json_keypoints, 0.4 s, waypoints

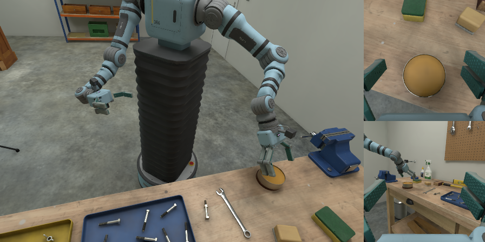R 438 29 189, 2 97 25, 100 -3 4, 120. L 318 646 92, 31 60 -74, 89 -46 0, 120. Camera 867 504 606, -70 -34 -63, -49 87 8
{"right": {"points": [435.9, -87.7, 159.3, 368.5, 30.6, 186.2, 507.9, 26.5, 191.5]}, "left": {"points": [281.2, 574.7, 180.8, 380.3, 613.8, 91.6, 256.1, 678.4, 91.9]}}

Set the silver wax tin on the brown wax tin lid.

{"done": true}
